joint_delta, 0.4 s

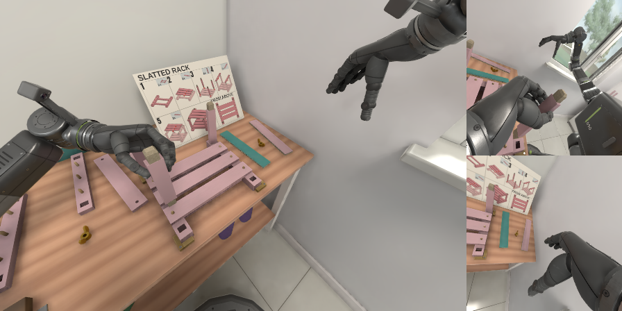R joints 128 68 -78 109 -92 94 -140, 466 -327 1088, 0 0 -100, 100 0 0, 96, tips 15 -12 123, 21 106 124, 4 106 125, -13 107 122, -28 104 102. L joints 71 47 -50 98 147 -73 11, 393 85 1019, -82 -52 -24, -52 85 -8, 24, tips 16 -26 124, 20 -65 126, 4 -65 125, -12 -63 122, -28 -62 109. Torso joints 179. Base. Camera 164 -15 1262, 69 -14 -71, -17 -99 3

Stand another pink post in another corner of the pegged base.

R499500499500499499500500 L416519480542520534459485t501478493i500516495m500503498r500503499l500500500 B500500500
